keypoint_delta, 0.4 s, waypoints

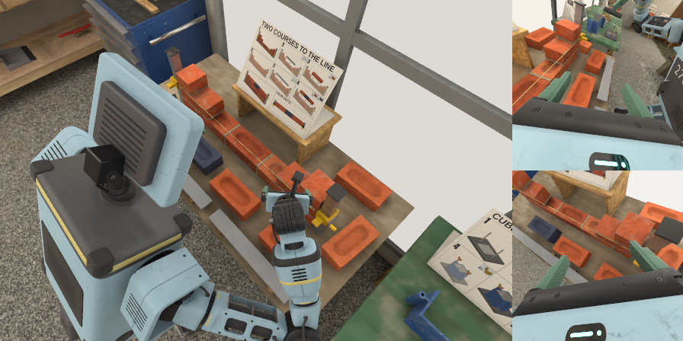R 86 818 426, 6 71 70, 100 0 -8, 110. L -233 886 678, 71 33 -62, -63 -7 -77, 92. Base. Camera 1191, 0 85 52, 100 0 0

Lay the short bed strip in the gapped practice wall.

R500500500 L577554382485539514481529492 B500500500
